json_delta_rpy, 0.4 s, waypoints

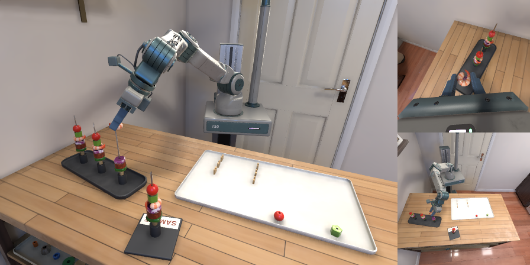R 682 -355 217, 7 -57 -82, -99 -11 0, 33. Camera 1259 -88 471, -90 -5 -42, -7 100 3

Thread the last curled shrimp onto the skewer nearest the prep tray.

{"arm": {"position": {"x": 0.6, "y": -4.8, "z": -13.4}, "rotation": {"roll": -0.1, "pitch": -0.1, "yaw": 0.1}, "grip": 0.29}}
